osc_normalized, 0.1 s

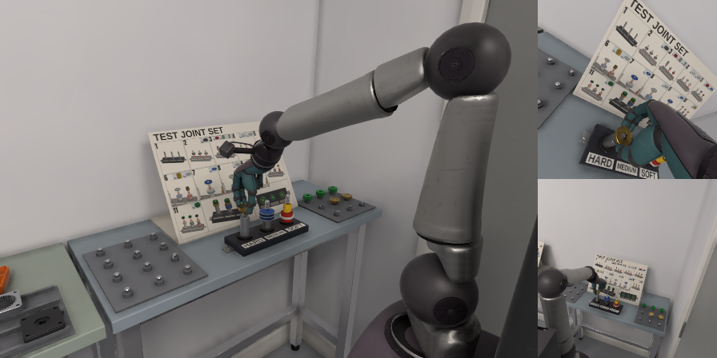R 517 -23 94, 0 0 -100, 94 -35 0, 29, tips 16 24 125, 24 69 126, 6 68 125, -10 43 56, -22 42 51. Base. Camera -28 547 428, 61 -73 -32, -76 -64 3

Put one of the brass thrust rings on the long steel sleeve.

[0.002, -0.001, -0.016, 0.000, 0.000, 0.000, 0.71, 0.000, 0.000, 0.000, 0.000, 0.000, 0.000, 0.000, 0.000, 0.000, 0.000, 0.000, 0.000, 0.000, 0.000, 0.000, 0.000, 0.000, 0.000]
